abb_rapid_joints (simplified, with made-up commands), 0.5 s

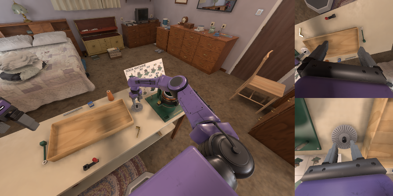R joints 92 27 59 56 -48 -79 38, 634 -256 847, -1 0 -100, -15 99 0, 40. L joints 159 25 19 93 -5 -89 18, 509 269 1150, 0 0 -100, 45 89 0, 94. Torso joints 769. Base. Head -32 47. Camera 119 -42 1485, 58 -36 -73, -53 -85 0
T_ROB_R: MoveAbsJ [92.1,27.3,59.0,55.8,-47.7,-79.3,37.7], v10, fine, tool0;
T_ROB_R: g_MoveTo 40.0;
T_ROB_L: MoveAbsJ [158.9,25.3,18.8,93.4,-4.8,-88.9,18.5], v10, fine, tool0;
T_ROB_L: g_MoveTo 94.0;
Set_torso [768.9];
Set_base [0.0,0.0,0.0];
Set_head [-32.0,46.9];

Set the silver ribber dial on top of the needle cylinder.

T_ROB_R: MoveAbsJ [91.4,26.5,59.0,54.5,-47.8,-78.5,37.1], v20, fine, tool0;
Set_base [0.1,0.0,0.0];
